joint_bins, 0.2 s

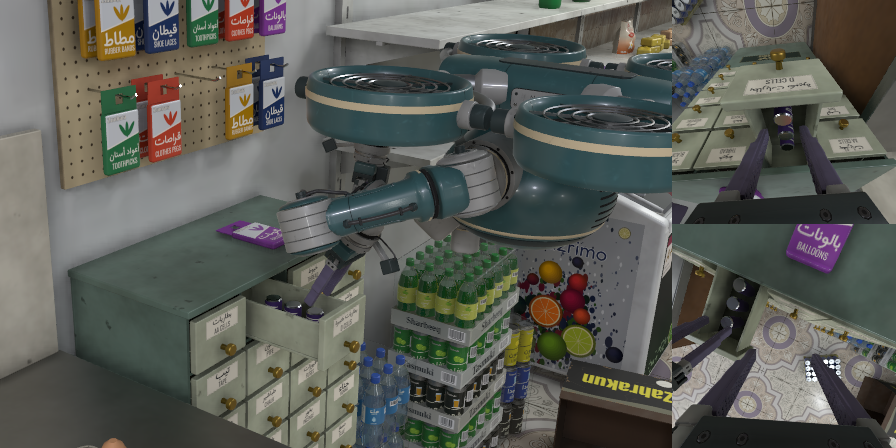R joints 82 22 -77 101 -98 92 59, 340 -25 169, 8 15 -99, 32 -94 -12, 80. L joints 71 47 -97 139 37 -89 95, 314 134 97, 49 0 -87, 0 100 0, 45. Torso joints 676. Camera -475 1342 752, 50 -80 -34, -84 -54 4

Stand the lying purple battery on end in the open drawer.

128 128 128 128 128 128 128 255 151 130 145 137 171 120 127 254 127
